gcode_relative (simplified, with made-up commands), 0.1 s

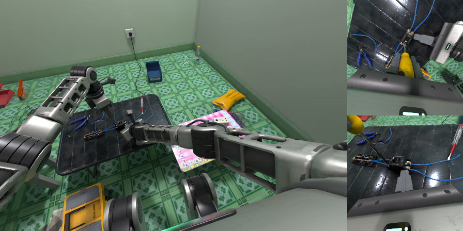R 568 120 301, 67 43 -60, 54 -84 0, 0. L 579 179 419, 1 0 -100, -87 -49 -1, 27. Base. Head -15 50. Camera 114 -19 889, 62 -16 -77, -25 -97 0

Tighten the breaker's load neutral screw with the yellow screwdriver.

T2 G91 G1 X-0.2 Y-0.2 Z-1.6 A0.0 B0.0 C0.0 S0.1
